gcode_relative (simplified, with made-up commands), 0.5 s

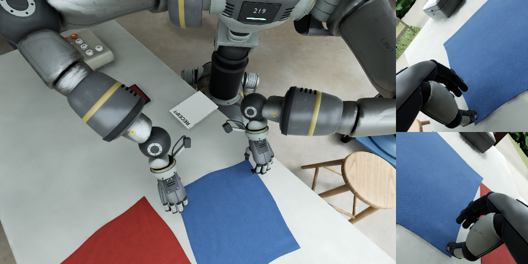R 622 -172 32, 0 0 -100, 89 45 0, 31, tips 13 18 104, 18 61 105, 3 62 105, -10 61 102, -23 64 92. L 512 49 32, 0 0 -100, -89 -45 0, 31, tips 12 -18 105, 18 -61 105, 3 -61 106, -10 -62 102, -23 -63 92. Camera 731 -136 595, -50 2 -87, -4 100 4

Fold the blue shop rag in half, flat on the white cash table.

T1 G91 G1 X2.2 Y0.0 Z-18.9 A0.0 B0.0 C0.0 S31.1
T2 G91 G1 X2.8 Y-1.5 Z-19.0 A0.0 B0.0 C0.3 S30.4
